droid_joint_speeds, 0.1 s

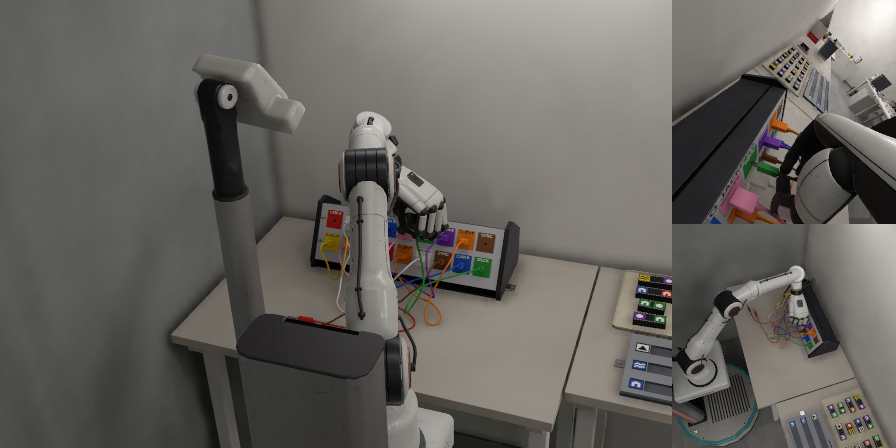R joints -20 43 65 -64 111 81, 681 117 137, -9 7 -99, -6 -100 -6, 0, tips 24 53 155, 26 78 157, 9 62 105, -14 57 94, -30 55 84. Torso joints 454. Base. Camera -960 -418 1178, 79 36 -50, 38 -92 -7

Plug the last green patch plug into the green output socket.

[0.01, 0.11, -0.16, -0.03, 0.06, -0.06, 1.00, 0.007, 0.055, -0.041, 0.014, -0.063, -0.043, 0.008, 0.003, -0.015, 0.000, 0.000, 0.000, 0.000, 0.000, 0.000, -0.001, 0.000, 0.000, 0.00]
